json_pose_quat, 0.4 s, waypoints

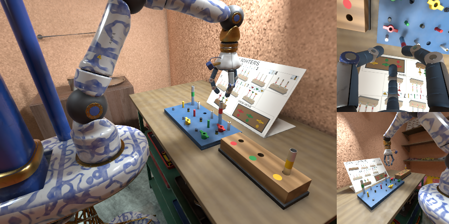R 550 -25 202, 1 2 -100, 33 94 2, 38, tips 0 -27 147, 23 13 147, -23 14 147. Base. Camera 102 -544 456, 33 83 -45, 92 -40 -6
{"arm": {"position": [0.550, -0.025, 0.202], "rotation": [0.002, 0.169, 0.986, 0.009], "gripper": 0.038, "thumb": [0.000, -0.027, 0.147], "index": [0.023, 0.013, 0.147], "middle": [-0.023, 0.014, 0.147]}, "base": [0.000, 0.000, 0.000]}

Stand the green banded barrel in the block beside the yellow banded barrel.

{"arm": {"position": [0.562, 0.123, 0.199], "rotation": [-0.001, 0.168, 0.986, 0.006], "thumb": [0.000, -0.026, 0.147], "index": [0.023, 0.014, 0.147]}}
